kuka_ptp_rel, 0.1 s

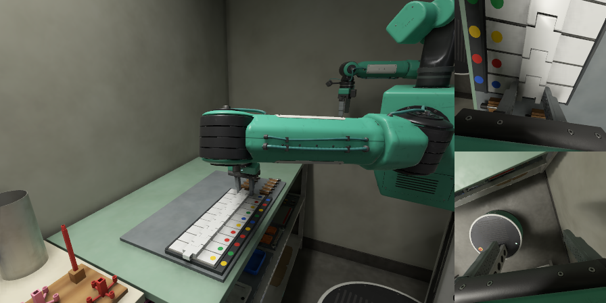R joints 24 111 -7 126 -64 92 -149, 360 -451 267, 0 0 -100, 0 -100 0, 110. L joints 99 47 -112 112 -88 67 -17, 540 195 43, 3 -12 -99, 98 18 1, 41. Torso joints 555. Base. Camera 84 869 465, 59 -75 -30, -79 -61 -4

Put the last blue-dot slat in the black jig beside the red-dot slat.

L: PTP_REL {A1 -0.01, A2 -0.04, A3 -0.01, A4 0.06, A5 -0.09, A6 -0.02, A7 0.12}
L: GRIP(54.2)
